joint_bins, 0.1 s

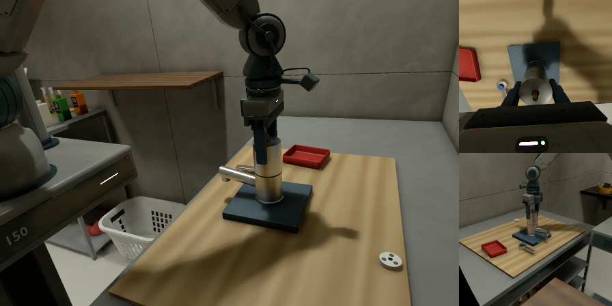R joints -29 35 5 104 -4 42 35, 487 275 144, 0 0 -100, 3 -100 0, 58. Torso joints 584. Base. Camera 681 -249 392, -43 81 -40, 90 43 -10

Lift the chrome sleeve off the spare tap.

128 125 128 127 128 132 128 115 128 128 128 128
